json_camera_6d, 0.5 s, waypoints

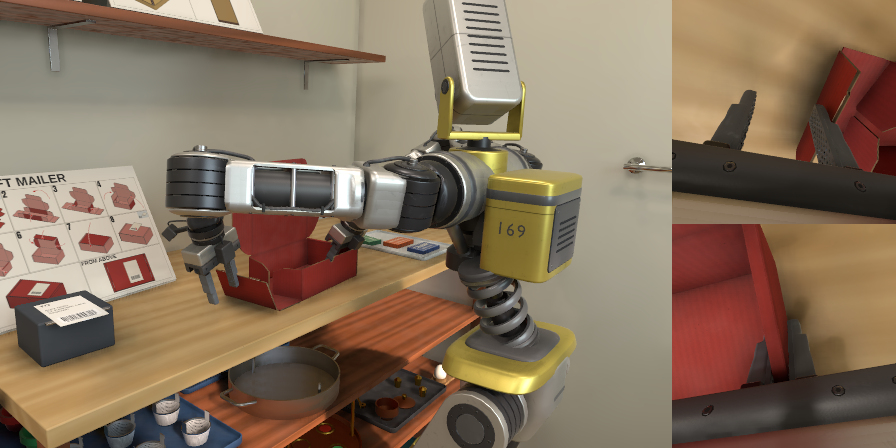R -16 99 1375, -46 76 46, 55 -16 82, 9. L -231 134 1070, 14 88 45, 49 -46 74, 53. Base. Camera 1274, 3 -98 -21
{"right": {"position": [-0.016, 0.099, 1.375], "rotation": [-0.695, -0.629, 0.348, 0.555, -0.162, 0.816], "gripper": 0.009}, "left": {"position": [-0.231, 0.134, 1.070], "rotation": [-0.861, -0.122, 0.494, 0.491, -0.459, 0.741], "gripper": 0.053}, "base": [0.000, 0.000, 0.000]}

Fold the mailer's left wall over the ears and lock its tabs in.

{"right": {"position": [-0.018, 0.110, 1.378], "rotation": [-0.679, -0.647, 0.346, 0.564, -0.158, 0.811], "gripper": 0.007}, "left": {"position": [-0.211, 0.116, 1.107], "rotation": [-0.832, -0.151, 0.534, 0.463, -0.720, 0.517], "gripper": 0.062}, "base": [0.000, 0.000, -0.001]}
